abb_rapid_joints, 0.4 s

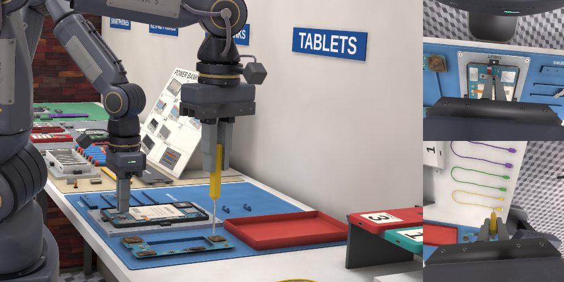R joints 41 -2 22 94 -18 82 -123, 348 -402 1075, 0 0 -100, -96 -27 0, 15. L joints -37 30 -2 118 -22 46 53, 333 30 891, 0 0 -100, -1 100 0, 5. Torso joints 471. Base. Camera -86 -1355 1301, 40 90 -18, 92 -40 4
T_ROB_R: MoveAbsJ [40.6,-2.2,21.8,93.7,-18.4,81.8,-122.8], vmax, fine, tool0;
T_ROB_R: g_MoveTo 14.9;
T_ROB_L: MoveAbsJ [-37.0,29.9,-1.9,118.3,-22.0,45.8,53.2], vmax, fine, tool0;
T_ROB_L: g_MoveTo 4.6;
Set_torso [470.7];
Set_base [0.0,0.0,0.0];

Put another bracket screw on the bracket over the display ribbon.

T_ROB_R: g_MoveTo 0.0;
T_ROB_L: MoveAbsJ [-36.2,30.4,-1.9,118.5,-21.8,45.0,52.5], vmax, fine, tool0;
T_ROB_L: g_MoveTo 5.6;
Set_base [0.0,0.1,0.0];
